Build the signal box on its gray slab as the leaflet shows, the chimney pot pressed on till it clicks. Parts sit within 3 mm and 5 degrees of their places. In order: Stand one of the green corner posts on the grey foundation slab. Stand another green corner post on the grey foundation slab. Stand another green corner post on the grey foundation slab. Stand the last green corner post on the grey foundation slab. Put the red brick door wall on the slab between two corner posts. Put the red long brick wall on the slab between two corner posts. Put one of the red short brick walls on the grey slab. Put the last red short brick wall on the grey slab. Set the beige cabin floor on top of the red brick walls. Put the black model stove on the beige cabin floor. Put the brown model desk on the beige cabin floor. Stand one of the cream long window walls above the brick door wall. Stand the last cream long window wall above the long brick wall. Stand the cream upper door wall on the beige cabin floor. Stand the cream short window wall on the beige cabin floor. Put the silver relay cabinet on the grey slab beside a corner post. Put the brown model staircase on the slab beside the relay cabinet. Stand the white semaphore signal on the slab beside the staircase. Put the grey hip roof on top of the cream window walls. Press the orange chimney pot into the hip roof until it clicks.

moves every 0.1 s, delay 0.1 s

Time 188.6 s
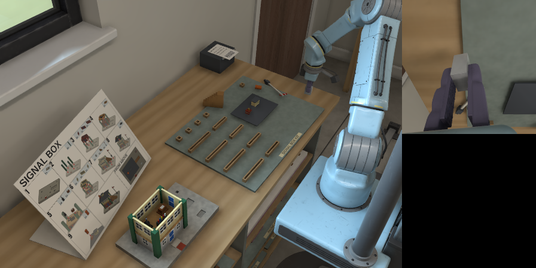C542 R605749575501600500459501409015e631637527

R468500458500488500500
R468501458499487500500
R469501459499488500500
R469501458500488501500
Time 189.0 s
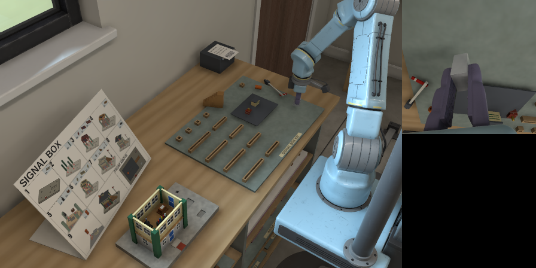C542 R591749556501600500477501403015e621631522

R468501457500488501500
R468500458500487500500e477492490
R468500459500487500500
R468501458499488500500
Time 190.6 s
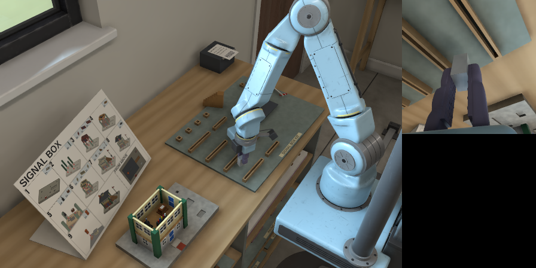C542 R535751483501600501551500414015e570628499

R469501458500488501500
R468500458500488501500
R469500458500488500500
R469501458500488500500
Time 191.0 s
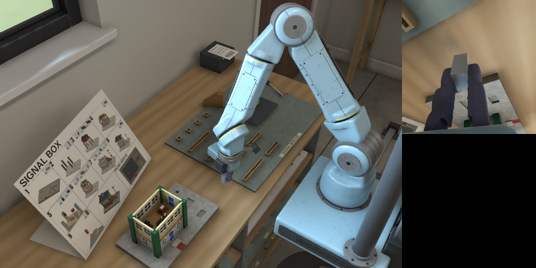C542 R521751465501600501566500425015e557632492

R469501458500488500500e472516487
R469501458500488500500
R472503463500489500500
R482508474500492500500
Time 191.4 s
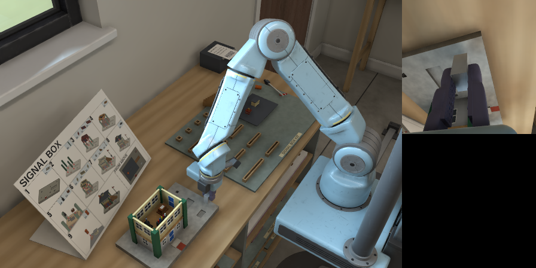C542 R507752448501600502578500438015e545640486

R490511486
R496508495499499501500
R499503499
R500500501500500500500
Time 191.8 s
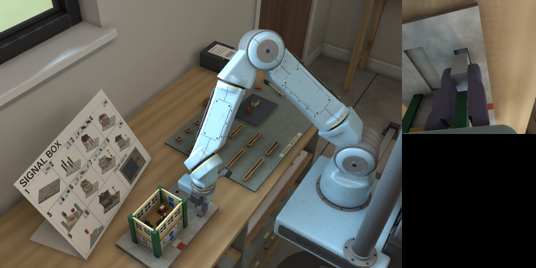C542 R504755444500600501581500441015e541643484

hold
hold
hold
R500502500
R500504500
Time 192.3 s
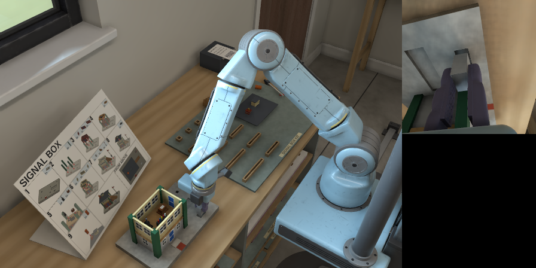C542 R504755444501600501580500441015e541643484

R501505500
R501506500501500500500
R500506500
R499505500
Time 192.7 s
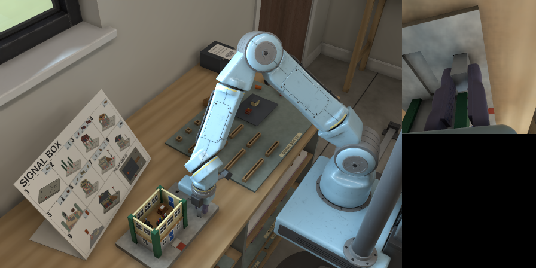C542 R505758444501600502580501441015e540644483

hold
R500501500
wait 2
R500501500500500500510
R500501500500500500509
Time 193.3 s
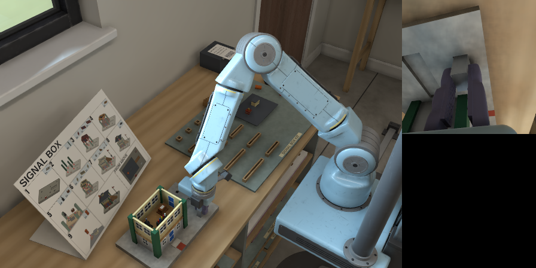C542 R505758444500600502580501441015e539645483

hold
hold
hold
R501500499
R502499499
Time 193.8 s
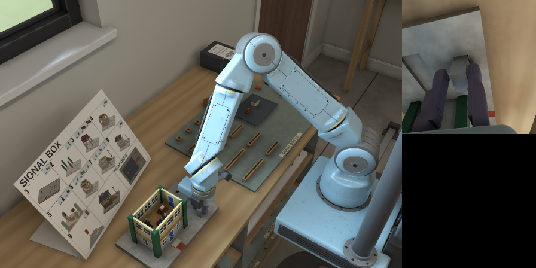C542 R505758444500600502580501441024e539645482

hold
R500500500
hold
hold
R500491500
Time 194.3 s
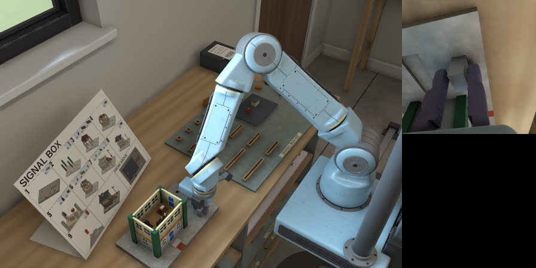C542 R505758444500600502580501441024e539644482

R500481501
R500473508500502499500
R500473518501505498508
R500481535503508498500
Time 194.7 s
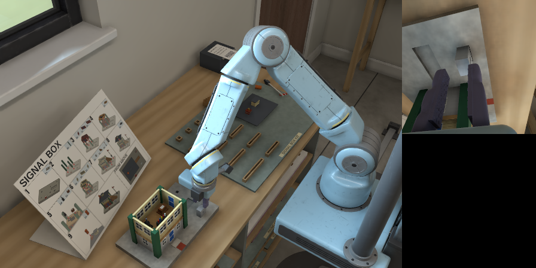C542 R505748448502600503578500438025e546639485

R500491547504511497500e514495521
R500498552504513496500
R500500553504513495500
R500500552504513495500
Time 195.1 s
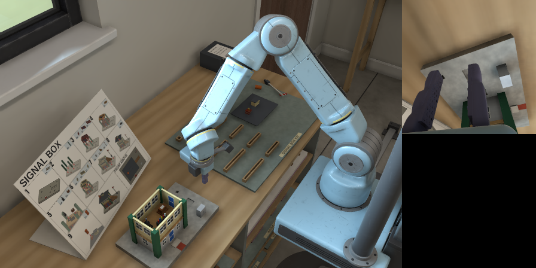C542 R505746469508599507566500424032e552637494

R500500553504513495500
R501500553504513495500
R501500553504513495500
R500500553503513495500
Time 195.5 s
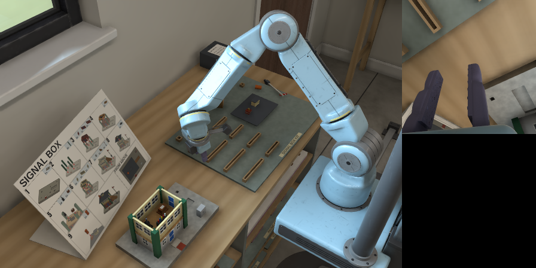C542 R506746489516598510551500414032e554638500

R500500552503513495500e503510520
R501500553503513495500
R501500552503512495500
R501500552502513494500
